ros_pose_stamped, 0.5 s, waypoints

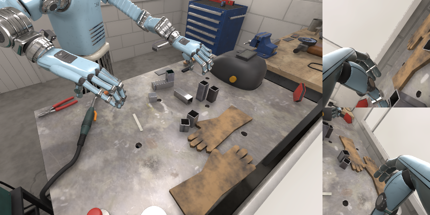R 338 -494 233, 0 0 -100, 100 0 0, 108, tips 16 23 126, 25 155 127, 7 155 127, -11 156 122, -28 156 103. L 635 -159 171, 40 10 -91, -71 66 -24, 64, tips 16 -48 128, 25 -128 127, 6 -128 127, -11 -130 122, -28 -133 106. Camera 569 -826 534, -10 72 -68, 99 16 2
right_pose: {position: {x: 0.3377, y: -0.4940, z: 0.2334}, orientation: {x: 0.707, y: 0.707, z: -0.001, w: 0.000}}
right_gripper: {position: 0.1080}
right_thumb: {thumb_x: 0.0161, thumb_y: 0.0228, thumb_z: 0.1263}
right_index: {index_x: 0.0249, index_y: 0.1553, index_z: 0.1273}
right_middle: {middle_x: 0.0065, middle_y: 0.1551, middle_z: 0.1273}
right_ring: {ring_x: -0.0114, ring_y: 0.1558, ring_z: 0.1225}
right_little: {little_x: -0.0280, little_y: 0.1559, little_z: 0.1030}
left_pose: {position: {x: 0.6345, y: -0.1587, z: 0.1711}, orientation: {x: -0.410, y: 0.888, z: -0.041, w: 0.206}}
left_gripper: {position: 0.0636}
left_thumb: {thumb_x: 0.0163, thumb_y: -0.0482, thumb_z: 0.1278}
left_index: {index_x: 0.0248, index_y: -0.1282, index_z: 0.1274}
left_middle: {middle_x: 0.0064, middle_y: -0.1285, middle_z: 0.1272}
left_ring: {ring_x: -0.0113, ring_y: -0.1302, ring_z: 0.1224}
left_little: {little_x: -0.0276, little_y: -0.1327, little_z: 0.1063}

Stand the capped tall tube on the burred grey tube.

right_pose: {position: {x: 0.3377, y: -0.4940, z: 0.2332}, orientation: {x: 0.707, y: 0.707, z: -0.001, w: 0.000}}
left_pose: {position: {x: 0.6480, y: -0.1612, z: 0.1382}, orientation: {x: -0.399, y: 0.890, z: -0.049, w: 0.213}}
left_gripper: {position: 0.0640}
left_thumb: {thumb_x: 0.0162, thumb_y: -0.0490, thumb_z: 0.1278}
left_index: {index_x: 0.0248, index_y: -0.1294, index_z: 0.1273}
left_middle: {middle_x: 0.0064, middle_y: -0.1297, middle_z: 0.1272}
left_ring: {ring_x: -0.0113, ring_y: -0.1297, ring_z: 0.1224}
left_little: {little_x: -0.0276, little_y: -0.1324, little_z: 0.1064}
